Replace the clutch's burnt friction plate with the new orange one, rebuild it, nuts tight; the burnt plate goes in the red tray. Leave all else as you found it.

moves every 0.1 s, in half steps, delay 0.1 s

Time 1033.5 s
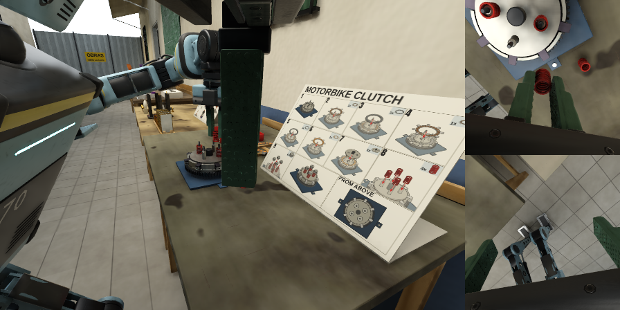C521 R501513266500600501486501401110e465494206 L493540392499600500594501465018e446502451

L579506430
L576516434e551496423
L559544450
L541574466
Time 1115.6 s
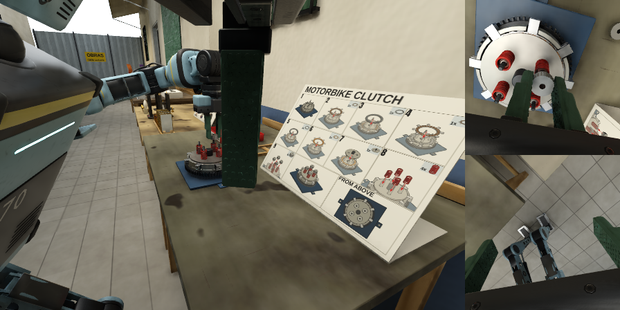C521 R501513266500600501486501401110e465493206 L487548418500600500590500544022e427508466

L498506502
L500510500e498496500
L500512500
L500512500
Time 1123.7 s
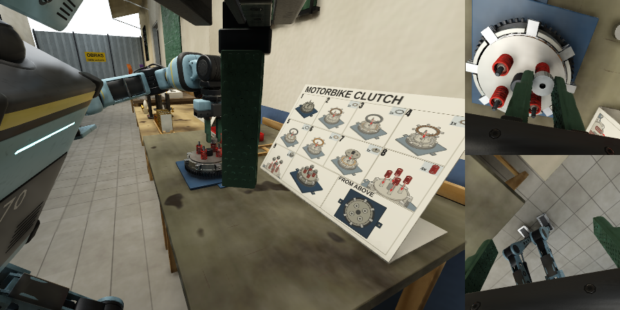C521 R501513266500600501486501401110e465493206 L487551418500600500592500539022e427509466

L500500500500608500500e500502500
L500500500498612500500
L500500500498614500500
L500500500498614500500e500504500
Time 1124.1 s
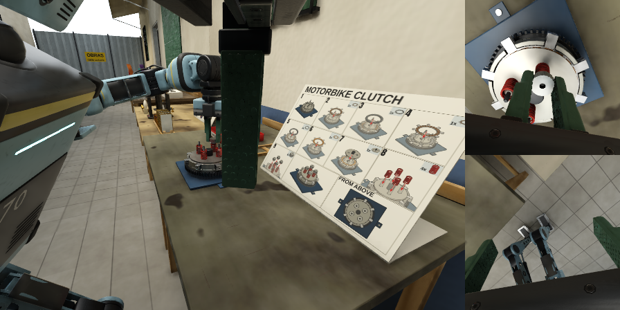C521 R501513266500600501486501401110e465493206 L487551418500600500592500461022e427510466

L500500500498612500500
L500500500498612500500
L500500500500612500500e502504500
L500500500500612500500
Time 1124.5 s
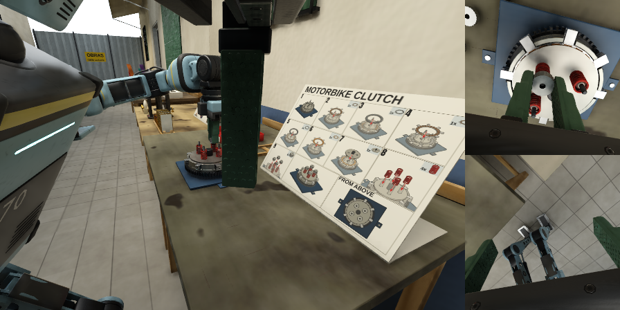C521 R501513266500600501486501401110e465493206 L487551418500600500533500406022e427511466

L500500500498612500500
L500500500498612500500e498504502
L500500500498612500500
L500500500498614500500
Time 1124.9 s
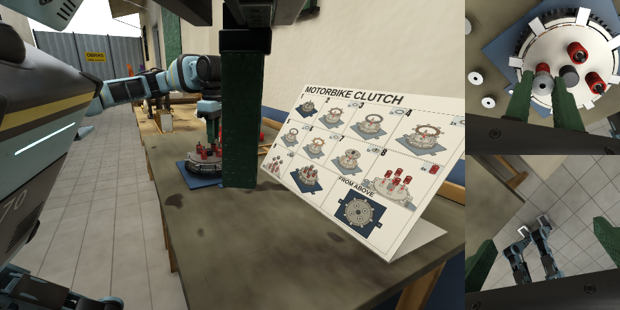C521 R501513266500600501486501401110e465493206 L487551418500600500452500412022e427512466

L500500500498614500500e504504498
L500500500500612500500
L500500500500612500500
L500500500498612502500e502504500
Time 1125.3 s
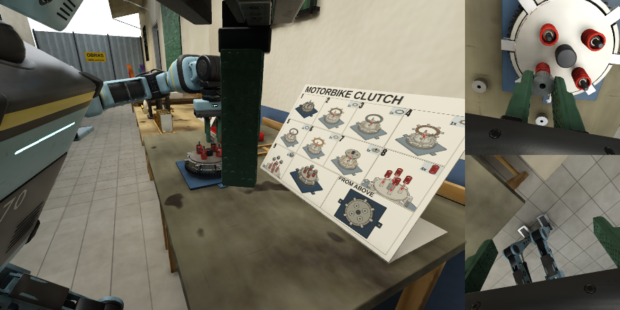C521 R501513266500600501486501401110e465493206 L487551418500600500403501477022e427513466

L500500500498614502500
L500500500500612500500
L500500500500612500500e500500500
L500500500500612500500
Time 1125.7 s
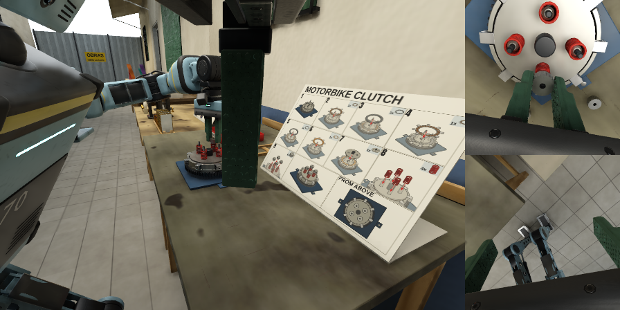C521 R501513266500600501486501401110e465494206 L487551418500600500417500557022e428515466

L500500500498614500500
L500500500498614500500
L500500500498612500500e500502500
L500500500500604500500
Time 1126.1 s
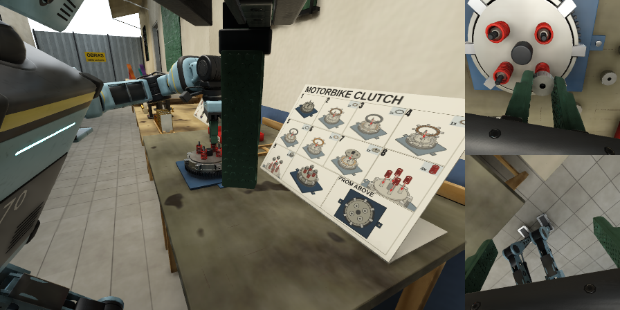C521 R501513266500600501486501401110e465493206 L487551418500600500487500599022e428516466

L500500500500566500500
hold
L500500500500504500500
hold
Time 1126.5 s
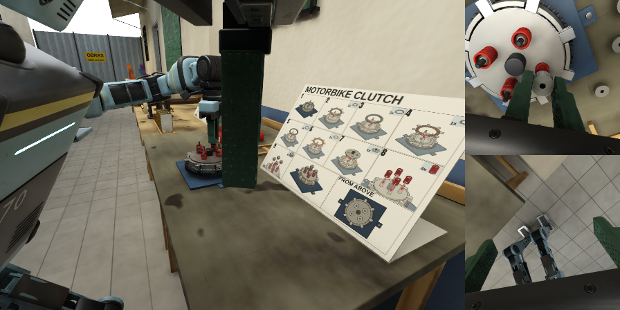C521 R501513266500600501486501401110e465493206 L487551418500600500527500596022e428516466

hold
L500500500500500500510
hold
hold
hold
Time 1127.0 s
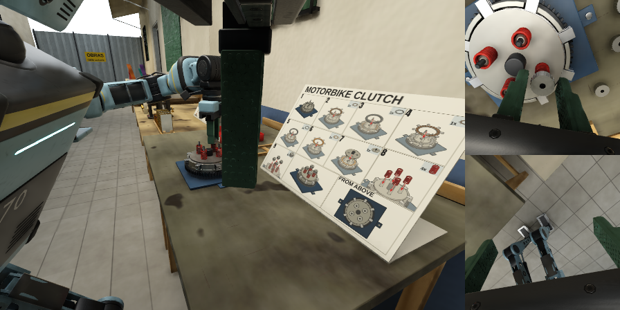C521 R501513266500600501486501401110e465493206 L487551418500600500527500596032e428516466

L500500500500492500500
L500500500500454500500
L500500500500412500500e498490500
L500500500500392500500
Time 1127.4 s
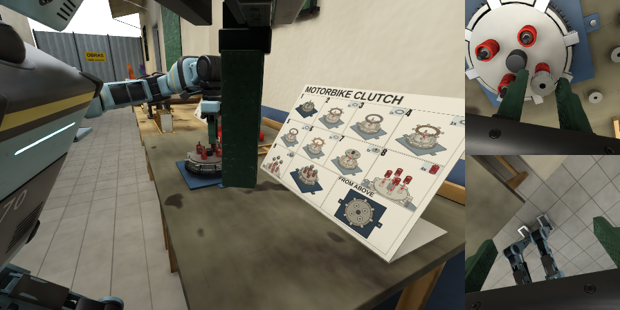C521 R501513266500600501486501401110e465493206 L487551418500600500504500600032e428516466

L500500500500388500500
L498502500500386500500
L500500500502388500500e500492500
L500500500502388500500
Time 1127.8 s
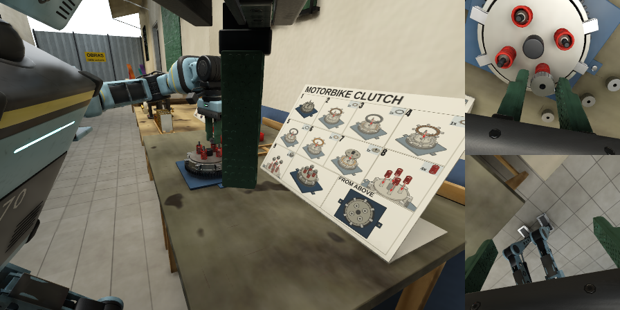C521 R501513266500600501486501401110e465493206 L487551418500600500429500570032e428515466

L500498500500388500500
L500498500500388500500
L500502500500388500500e498490500
L500502500500386500500
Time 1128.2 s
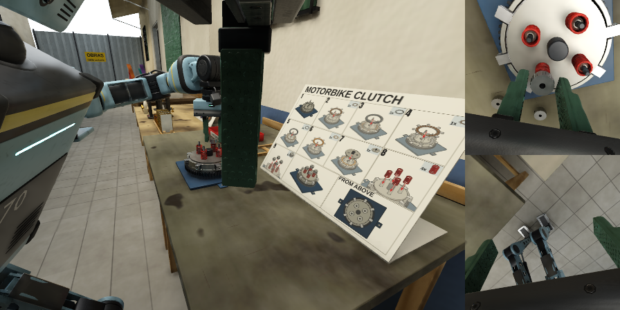C521 R501513266501600501486501401110e465493206 L487551418500600500400500494032e428514466

L500500500500386500500
L500500500500388500500
L500500500500388500500e500492500
L500500500500388502500
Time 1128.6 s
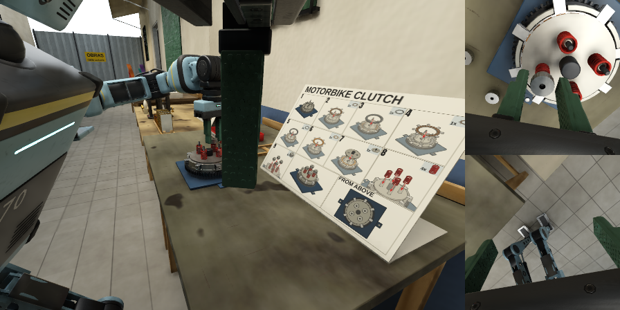C521 R501513266500600501486501401110e465493206 L487551418500600500438500422032e427513466

L500498500500388500500
L500498500502388500500
L500500500502388500500e498492502
L500502500500388500500
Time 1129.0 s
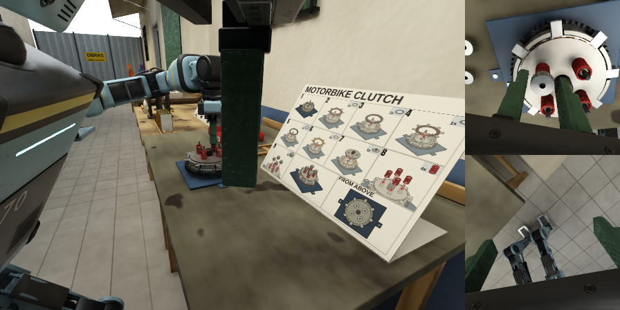C521 R501513266501600501486501401110e465494206 L487551418500600500516500401032e427512466

L500500500500386500500
L498502500500388500500e500494500
L500500500500388500500
L500500500500388500500
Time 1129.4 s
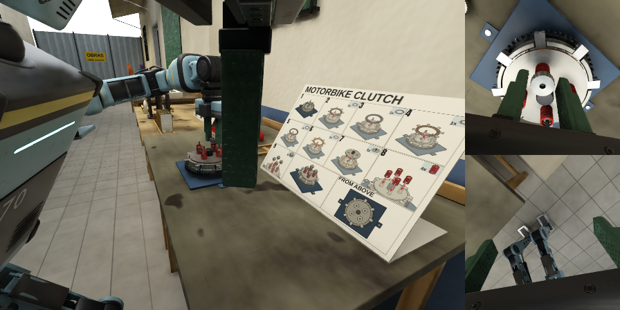C521 R501513266500600501486501401110e465493206 L487551418500600500584500446032e427511466

Re498500500 L500502500500386500500e498492500
Re504508502 L500498500502386500500
L500498500500396500500
L500498500500434500500
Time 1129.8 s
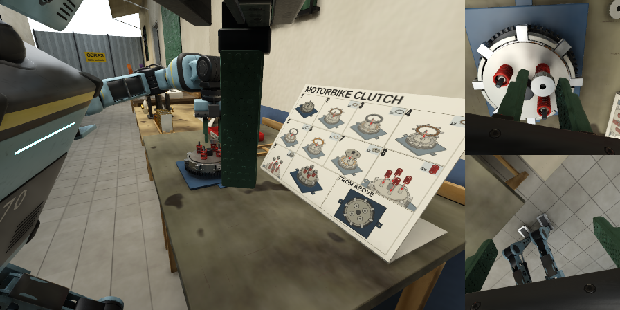C521 R500513266500600501486501401110e465493206 L487551418500600500596500526032e427509466

hold
L500500500
L500500500500500500478
hold
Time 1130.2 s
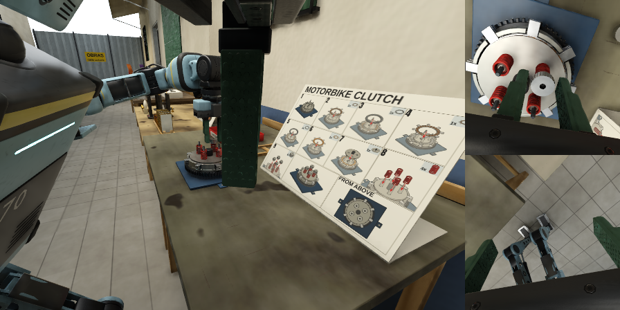C521 R501513266500600501486501401110e466494206 L487551418500600500590500544032e426509466

hold
hold
L500500500500508500500
L500500500500548500500
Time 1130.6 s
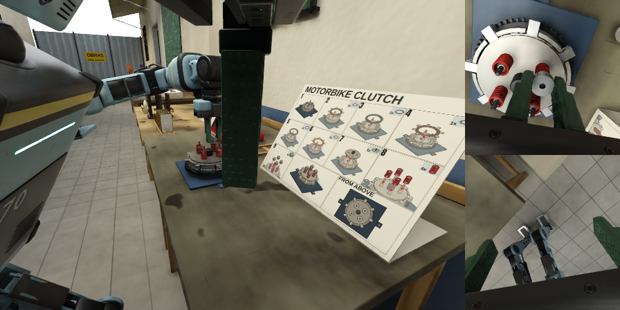C521 R501513266500600501486501401110e466494206 L487551418500600500590500544022e426509466

L500500500500590500500
L500500500500608500500e500502500
L500500500498612500500
L500500500498612500500
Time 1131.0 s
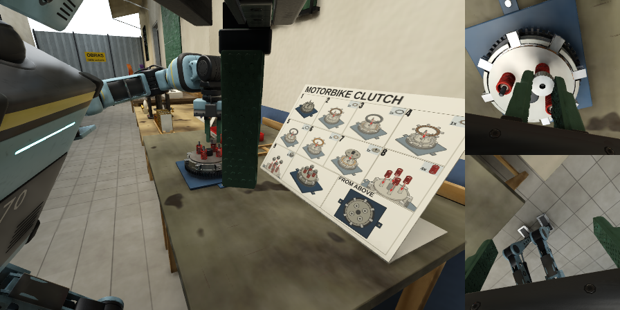C521 R501513266500600501486501401110e466494206 L487551418500600500598500481022e427510466

L500500500498612500500e500506500
L500500500498614500500
L500500500498612500500e500502502
L500500500498612500500
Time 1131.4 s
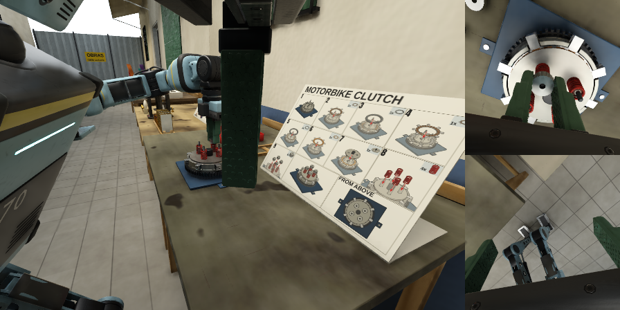C521 R501513266500600501486501401110e466494206 L487551418500600500552500415022e427511466

L500500500498614500500
L500500500498612500500e498504502
L500500500498612500500
L500500500498612500500
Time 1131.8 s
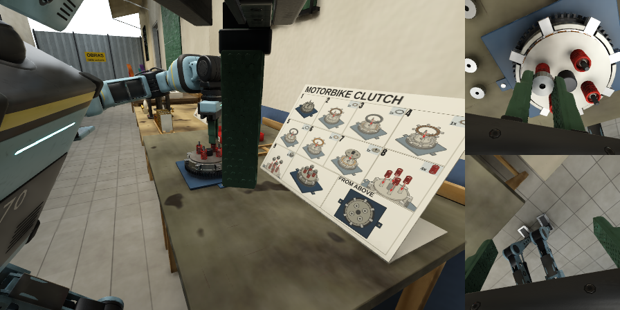C521 R501513266500600501486501401110e466494206 L487551418500600500472500404022e427512466

L500500500498614500500e500502500
L500500500498614500500
L500500500498612500500
L500500500498612500500
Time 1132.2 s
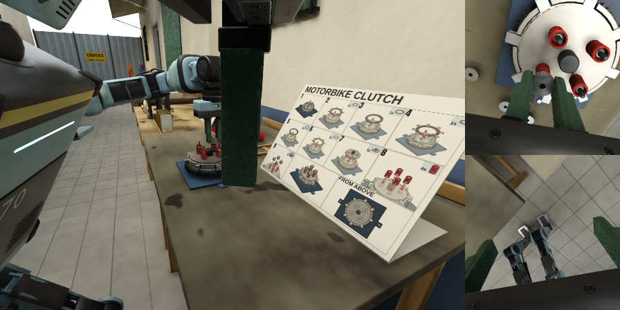C521 R501513266500600501486501401110e465493206 L487551418500600500410500457022e427513466

L500500500498614500500e500500500
L500500500500612500500
L500500500500612500500
L500500500500614500500
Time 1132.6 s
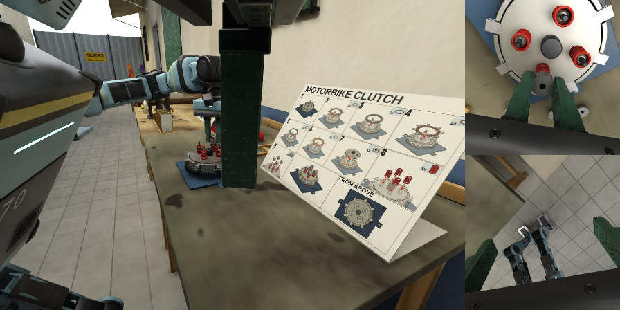C521 R501513266500600501486501401110e465494206 L487552418500600500408500538022e428514466

L500500500498612500500
L500500500498612500500e500500500
L500500500500614500500
L500500500500612500500
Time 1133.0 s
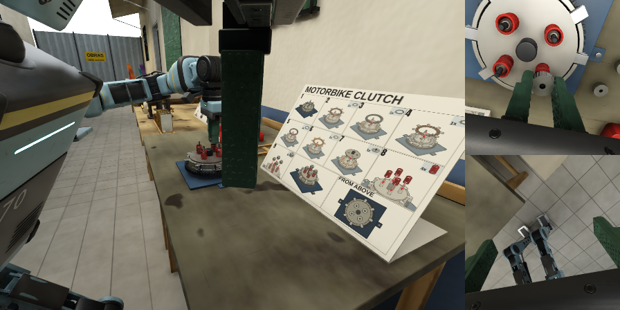C521 R501513266500600501486501401110e465494206 L487552418500600500467500594022e428515466

L500500500500606500500
L500500500500566500500
L500500500500524500500e500496500
hold
